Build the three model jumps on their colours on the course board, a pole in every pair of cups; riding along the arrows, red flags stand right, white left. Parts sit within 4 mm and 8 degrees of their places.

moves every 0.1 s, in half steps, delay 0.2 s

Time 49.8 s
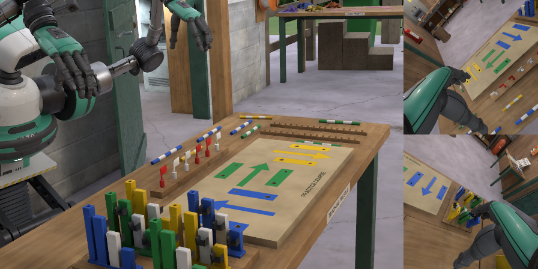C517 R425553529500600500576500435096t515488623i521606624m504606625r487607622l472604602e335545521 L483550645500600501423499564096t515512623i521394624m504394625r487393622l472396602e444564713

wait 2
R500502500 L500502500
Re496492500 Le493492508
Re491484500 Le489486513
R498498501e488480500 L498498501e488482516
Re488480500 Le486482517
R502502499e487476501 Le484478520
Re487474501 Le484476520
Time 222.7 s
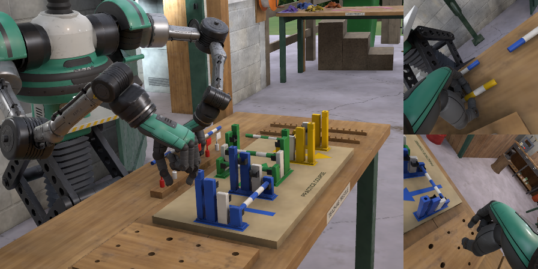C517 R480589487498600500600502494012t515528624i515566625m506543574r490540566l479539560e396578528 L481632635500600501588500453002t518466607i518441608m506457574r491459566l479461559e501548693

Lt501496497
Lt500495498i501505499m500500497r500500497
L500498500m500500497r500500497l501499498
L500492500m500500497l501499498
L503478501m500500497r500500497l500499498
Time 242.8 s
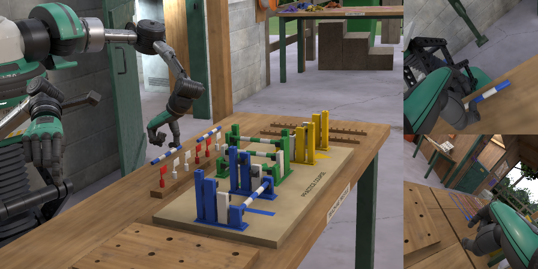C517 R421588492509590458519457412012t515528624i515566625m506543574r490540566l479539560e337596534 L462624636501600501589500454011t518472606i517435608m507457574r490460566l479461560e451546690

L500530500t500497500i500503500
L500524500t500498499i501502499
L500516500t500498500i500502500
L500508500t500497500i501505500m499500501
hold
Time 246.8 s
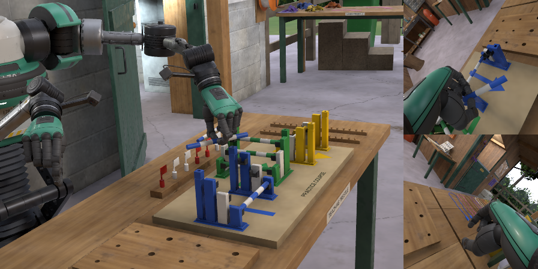C517 R421588492509590458519457412012t515528624i515566625m506543574r490540566l479539560e337596534 L504596546498600501436498577001t517466606i519444607m507455563r490457556l478458550e462544641

L530546431500458496500e458516382
L518552463501474497500
L508542486501488497500
L502528499501496497500
hold
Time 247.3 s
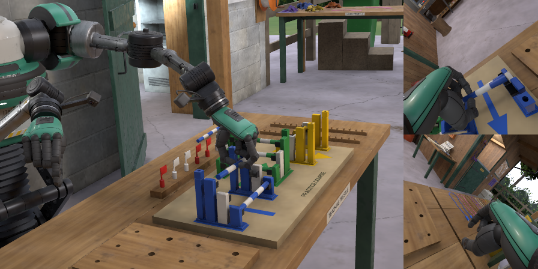C517 R421588492509590458519457412012t515528624i515566625m506543574r490540566l479539560e337596534 L512606528499600501411499546001t517466606i519444607m507455563r490457556l478458550e453547616

hold
hold
L502504499497496499500
L504508500497492499500
L504512500
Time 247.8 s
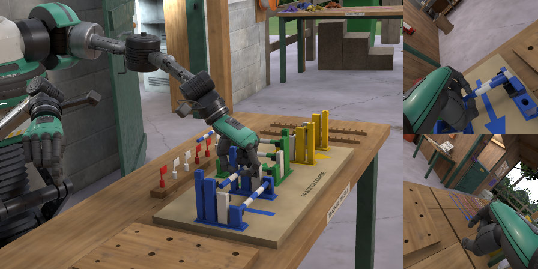C517 R421588492509590458519457412012t515528624i515566625m506543574r490540566l479539560e337596534 L512607528500600500411500545001t517466606i519444607m507455563r490457556l478458550e453548616

L502514499
L500516500
L500518500
L500518500
L498516501
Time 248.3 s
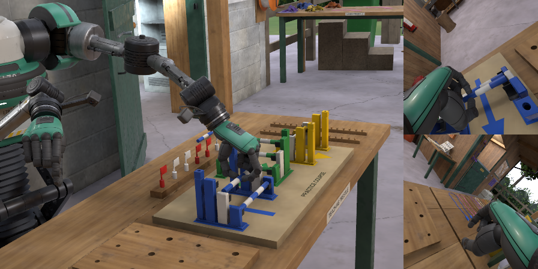C517 R421588492509590458519457412012t515528624i515566625m506543574r490540566l479539560e337596534 L513611528500600499409500542001t517466606i519444607m507455563r490457556l478458550e452550614

hold
L500502500
hold
hold
L500502500t501496498i501504498
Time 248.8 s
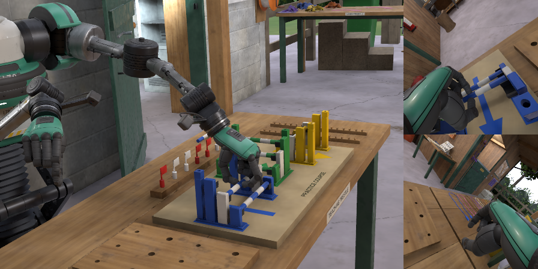C517 R421588492509590458519457412012t515528624i515566625m506543574r490540566l479539560e337596534 L513614528500600499409500542001t517466606i519444607m507455563r490457556l478458550e451551614

Lt500499499i500501499
Lt500501500i500499500
L500500500t500502500i500499500
L500498500t500503500i500499500
L500494500t500501500
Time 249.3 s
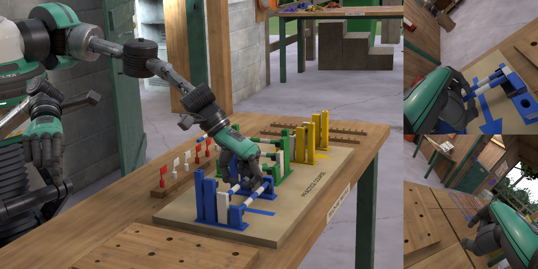C517 R421588492509590458519457412012t515528624i515566625m506543574r490540566l479539560e337596534 L513614528500600499409500542003t517467606i519442608m507455563r490457556l478458550e451551613

L500480500t500503500i499497500
L499462503t500504500i499493500m500501505r500501502l500501501
L499440510m500502507r500502506l501502505
L496426523m500502507r500502504l500502504
L492428552m500500506r500503504l501501505e537464576
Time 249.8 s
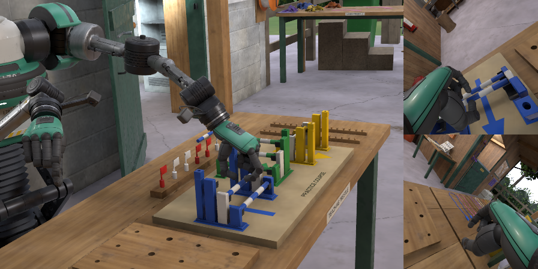C517 R421588492509590458519457412012t515528624i515566625m506543574r490540566l479539560e337596534 L513604529500600499409501542011t517472606i518435607m507457568r490458560l478460554e453548616

L491440583i500499500m500499504r500502504l501501504e542468605
L488460607m500499503l501501504e535478622
L485480613r500500502l500500502
L486490615r500500502l500500501
L486498615502502504500r500499501
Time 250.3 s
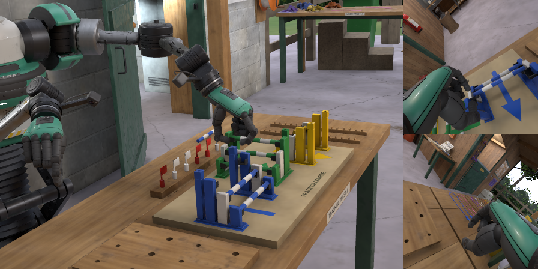C517 R421588492509590458519457412012t515528624i515566625m506543574r490540566l479539560e337596534 L510593550501600499409501542012t517472606i518434608m507457574r490461564l479461559e462541643

L487500617r500499501
L487502617
L485502618
L484500616
L486502615
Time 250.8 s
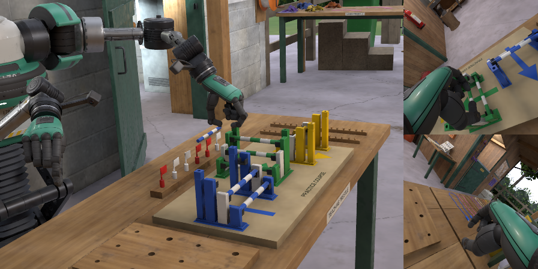C517 R421588492509590458519457412012t515528624i515566625m506543574r490540566l479539560e337596534 L507593581500600499410500543012t517472606i518434608m507457574r490460566l479461559e459541673

L486502615
L487500617
L486500615
L487500614
L487500614500502500500e423488572
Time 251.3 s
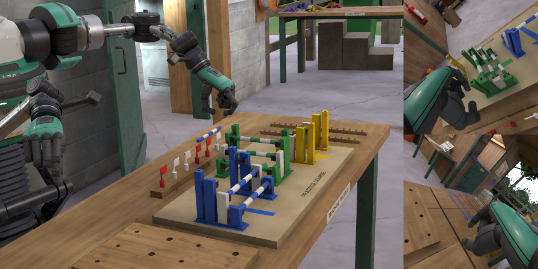C517 R421588492509590458519457412012t515528624i515566625m506543574r490540566l479539560e337596534 L503593614500600499410500543012t517472606i518434608m507457574r490460566l479461559e444537699

L486500615
L485500613
L486502615503500501500
L487504614
L488512611e420494533
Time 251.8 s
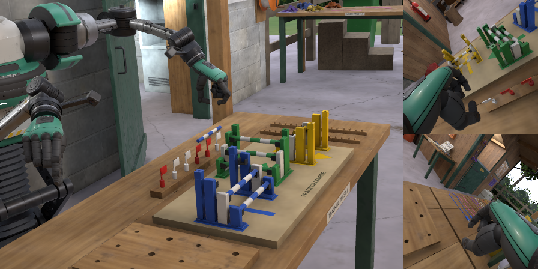C517 R421588492509590458519457412012t515528624i515566625m506543574r490540566l479539560e337596534 L499593642500600500410500544012t517472606i518434608m507457574r490460566l479461559e422533716

L488520611e427498524
L489532609e436498517
L488546603e451498511
L490564590e467504507
L492578577e480508504
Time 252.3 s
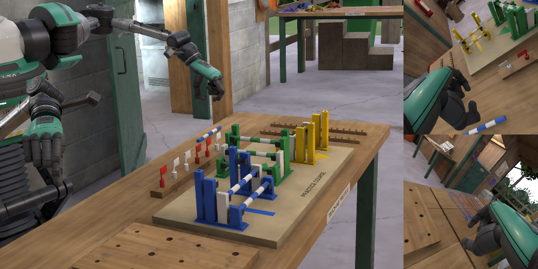C517 R421588492509590458519457412012t515528624i515566625m506543574r490540566l479539560e337596534 L496600671499600500410499544012t517472606i518434608m507457574r490460566l479461559e404532722

L494588556e500514500
L496584534e511516499
L497568515
L498548505
L498524501
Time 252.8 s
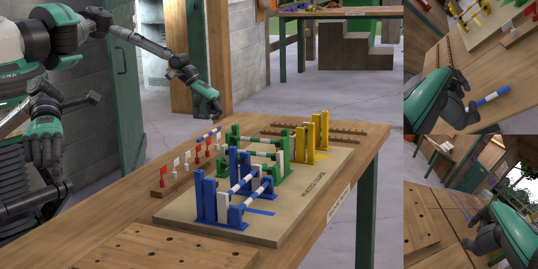C517 R421588492509590458519457412012t515528624i515566625m506543574r490540566l479539560e337596534 L494622684499600500410499544012t517472606i518434608m507457574r490460566l479461559e404535722

hold
L500500500
hold
L500502500
L501510502500502500500
L504520503
